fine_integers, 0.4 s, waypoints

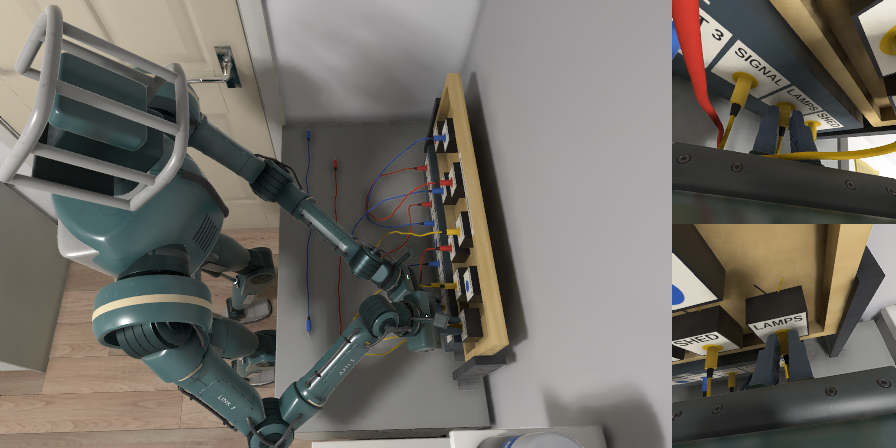R 585 -267 174, 79 -9 -61, -13 -99 -2, 11. L 584 -188 62, 73 -46 -50, -11 -80 59, 15. Base. Camera 325 -462 1173, 5 43 -90, 98 -17 -3
58496,-26742,17397,27695,-1934,13752,1148,58431,-18822,6199,22825,2079,10533,1519,0,0,0

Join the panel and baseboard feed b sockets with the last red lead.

58362,-26737,17489,27680,-1932,13768,2493,58193,-18691,6296,22826,2121,10559,2490,-16,4,-1
